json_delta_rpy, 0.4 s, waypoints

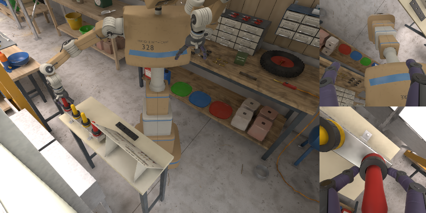R 171 -657 961, 0 0 -100, -13 -99 0, 54, tips 0 -35 146, 0 36 147. L 290 154 1422, -27 1 -96, 0 -100 -1, 126, tips 0 75 146, 0 -74 147. Base. Camera 1129 -61 1962, -68 5 -73, 5 100 2

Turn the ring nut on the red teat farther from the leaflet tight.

{"right": {"position": {"x": -0.6, "y": -0.2, "z": 0.8}, "rotation": {"roll": 0.2, "pitch": 0.1, "yaw": 36.4}, "grip": 0.49, "thumb": {"thumb_x": 0.0, "thumb_y": -4.1, "thumb_z": -0.1}, "index": {"index_x": 0.0, "index_y": 3.0, "index_z": 0.0}}, "left": {"position": {"x": -0.1, "y": -0.2, "z": 0.1}}}
